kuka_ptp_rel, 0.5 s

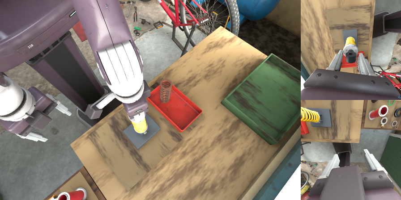R joints 6 6 39 120 -1 15 -6, 316 -218 288, -1 0 -100, 1 -100 0, 79. L joints -31 42 25 70 0 44 93, 469 -52 271, -1 1 -100, -88 47 1, 47. Torso joints 876. Base. Camera 620 -158 721, -27 31 -91, 81 59 -4

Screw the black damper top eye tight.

L: PTP_REL {A1 -0.21, A2 -0.26, A3 0.18, A4 0.29, A5 -0.49, A6 -0.33, A7 1.39}
L: GRIP(19.4)
